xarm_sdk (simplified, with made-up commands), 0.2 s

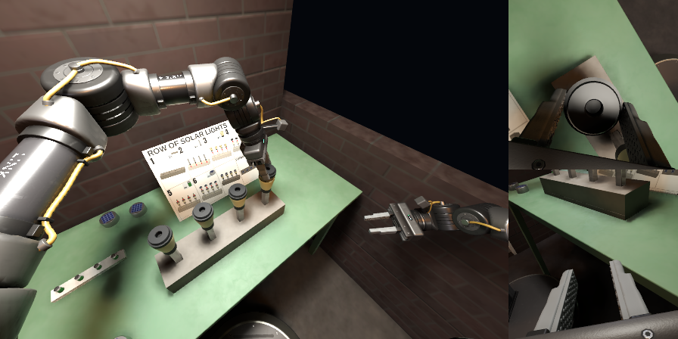R 426 -399 98, 7 95 -32, 100 -4 8, 35. L 542 -49 251, -4 -34 -94, -99 15 -1, 56. Base. Camera 131 -2 665, 70 -1 -71, -2 -100 0
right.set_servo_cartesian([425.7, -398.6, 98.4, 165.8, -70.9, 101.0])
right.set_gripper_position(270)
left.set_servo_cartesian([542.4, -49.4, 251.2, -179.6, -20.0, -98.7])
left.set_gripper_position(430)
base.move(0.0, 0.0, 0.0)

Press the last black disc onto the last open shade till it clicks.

right.set_servo_cartesian([425.6, -398.4, 98.5, 165.8, -70.9, 101.0])
left.set_servo_cartesian([541.6, -49.6, 245.1, -179.5, -20.0, -98.7])
left.set_gripper_position(353)
